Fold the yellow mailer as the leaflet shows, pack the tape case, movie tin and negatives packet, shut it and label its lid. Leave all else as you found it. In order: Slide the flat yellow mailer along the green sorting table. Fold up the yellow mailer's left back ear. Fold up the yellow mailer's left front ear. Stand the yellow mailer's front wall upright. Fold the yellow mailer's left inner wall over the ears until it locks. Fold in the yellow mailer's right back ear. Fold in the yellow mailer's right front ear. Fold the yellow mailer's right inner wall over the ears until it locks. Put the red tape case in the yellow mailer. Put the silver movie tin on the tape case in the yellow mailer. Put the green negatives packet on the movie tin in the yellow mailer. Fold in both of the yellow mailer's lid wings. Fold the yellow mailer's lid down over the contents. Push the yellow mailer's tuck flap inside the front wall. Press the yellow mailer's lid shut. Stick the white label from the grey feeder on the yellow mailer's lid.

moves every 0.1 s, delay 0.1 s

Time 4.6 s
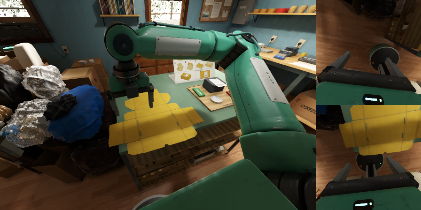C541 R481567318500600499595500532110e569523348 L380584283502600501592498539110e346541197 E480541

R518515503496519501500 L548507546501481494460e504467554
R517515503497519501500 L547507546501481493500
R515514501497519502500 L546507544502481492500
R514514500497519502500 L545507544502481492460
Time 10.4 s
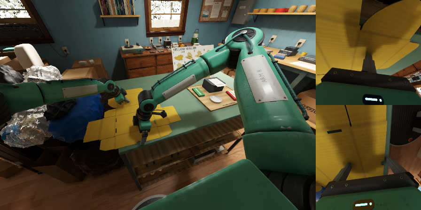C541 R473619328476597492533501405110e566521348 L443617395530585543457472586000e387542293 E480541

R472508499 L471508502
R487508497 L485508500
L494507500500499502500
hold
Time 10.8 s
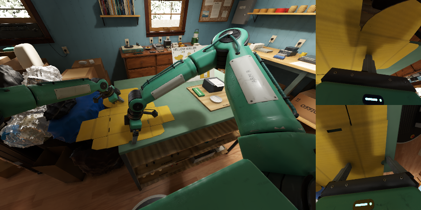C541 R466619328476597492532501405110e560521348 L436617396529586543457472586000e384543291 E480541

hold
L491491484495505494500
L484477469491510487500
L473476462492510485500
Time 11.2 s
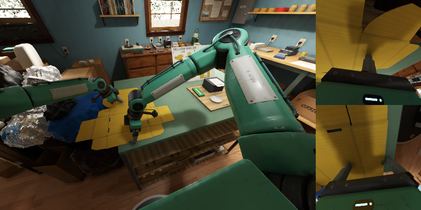C541 R466619328476597492533500406110e560521347 L434613389539585535461480590000e378545286 E480541

L465485464495507487500
L458497467496506490500e467516468
L453503469496505491500e472518471
L452505470497504491500e475518472
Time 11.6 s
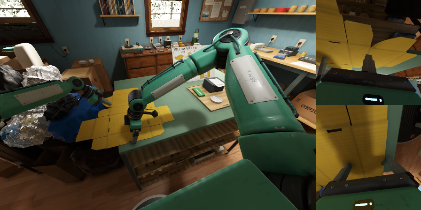C541 R466619328476597492533501406110e560521348 L418611376554580526467492594000e364551272 E480541

L453507470497504491500e478519472
L459509473497504492500e484517478
L468513479497504494500e491516486
L488522489498502496500e498517497
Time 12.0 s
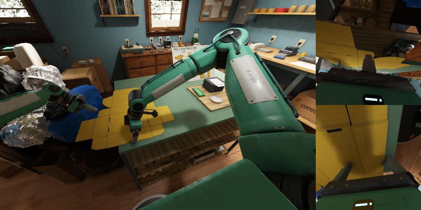C541 R466619328476597492533501406110e561521348 L401615365564574520471499596000e357558262 E480541

L506529499e504517505
L519526504e508514512
L521512506e508507512
L517492504e505495508
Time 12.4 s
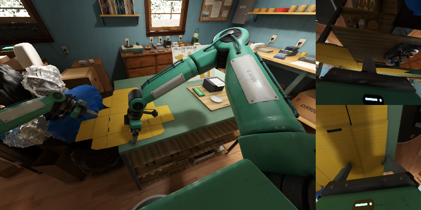C541 R466619328476597492533500406110e560521347 L406624365566573519472500596000e359563265 E480541

L510478502
L512469502
L515470503
L520475505
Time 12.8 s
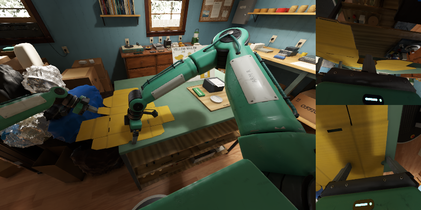C541 R466619328476597492533501406110e560521348 L410614367565573519472500596000e359558265 E480541

L525480507
L530487508e511492515
L532494508e512495516
L532503508e513498516
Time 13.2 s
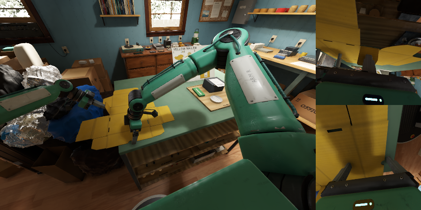C541 R466619328476597492533501406110e560521348 L422608370565573519472500596000e363554270 E480541

L529509508e513504516
L523515506
L517516504
L510512502
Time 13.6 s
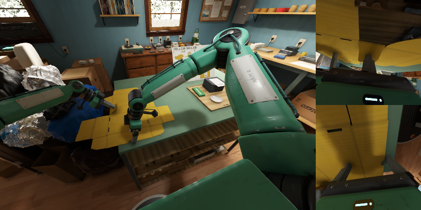C541 R466619328476597492533501406110e560521347 L432613373565573519472500596000e367556275 E480541

L501503500
L485486496
L470474491
L460477484e482490477
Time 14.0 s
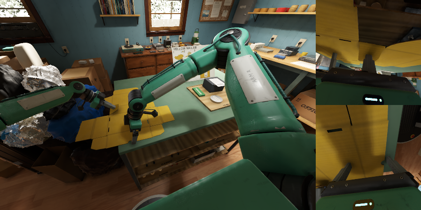C541 R466619328476597492533501406110e560521347 L427609371565573520471500596000e364554272 E480541

L459490477e480494473
L471500465
L486504453
L495507445
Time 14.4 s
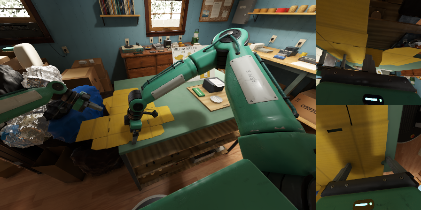C541 R466619328476597492533501406110e560521348 L415608357565573520471500596000e355553258 E480541

L496507443e478498454
L497507443
L497507444
L497507444
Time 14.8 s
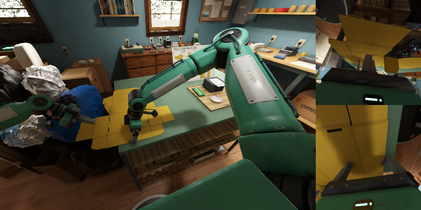C541 R466619328476597492533501405110e560521348 L414610334565573520471499596000e346553238 E480541

L498508445
L500510451e492503459
L502514462
L508523479
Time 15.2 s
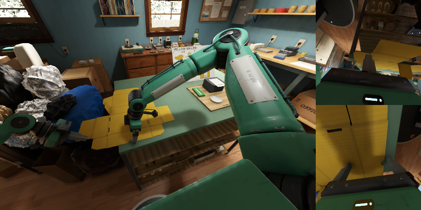C541 R466619328476597492533500405110e560522348 L414615314565573520471499596000e343555220 E480541

L513529495
L519524504
L521512506
L517493504
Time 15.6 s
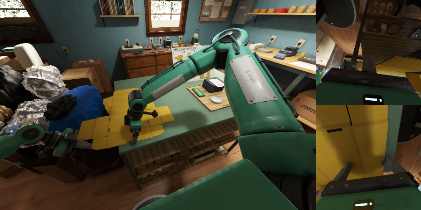C541 R466619328476597492533501406110e560521348 L421625314566573519472500596000e343558225 E480541

L510477503e501488505
L510470503
L514471504
L520475505
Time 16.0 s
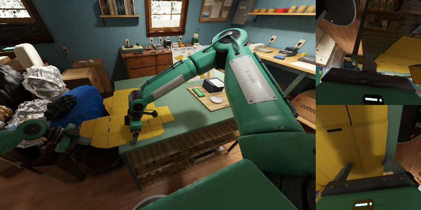C541 R466620328476597492533501406110e560522348 L425615315565573519472500596000e344554227 E480541

L526479507
L530487508
L531494509
L531503508e509495529
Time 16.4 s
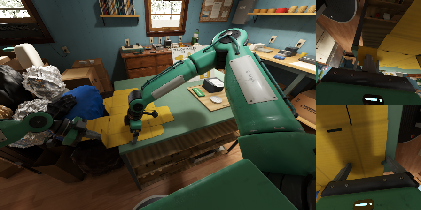C541 R466620328476597492533501406110e560522348 L437609319565573519472500596000e346551236 E480541

L529509507e510496529
L524515506
L518516504
L510511502
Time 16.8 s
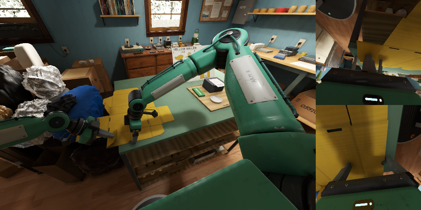C541 R466619328476597492533501406110e560521348 L447614322565573519472500596000e349550246 E480541

hold
hold
hold
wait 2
L501501500
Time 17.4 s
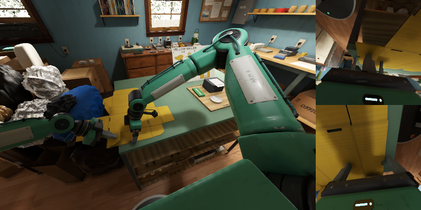C541 R466619328476597492533501406110e560521348 L448615322566573519472500596000e350550247 E480541

hold
hold
hold
L486486496
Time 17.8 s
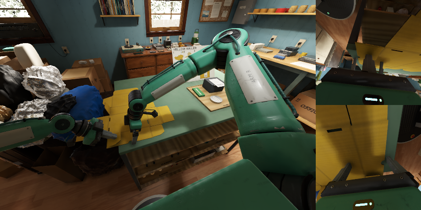C541 R466619328476597492533501406110e560521348 L448615322566573519472500596000e350550247 E480541

L472474492
L463477489
L464491488502500500500
L473505489508498501500
